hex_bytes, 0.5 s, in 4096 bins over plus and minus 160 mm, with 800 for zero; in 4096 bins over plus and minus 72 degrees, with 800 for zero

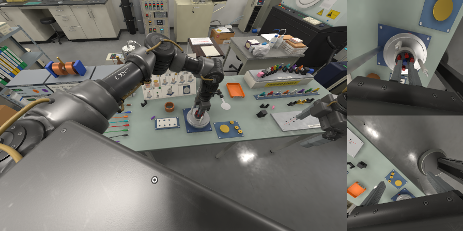R 460 366 191, 0 100 0, -41 0 -91, 110. L 163 576 427, 0 100 0, 9 0 -100, 17. Base. Camera 1547, 0 82 57, 100 0 0

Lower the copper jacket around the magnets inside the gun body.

8008008008008008000006F174254B8028037D6D8C800800800
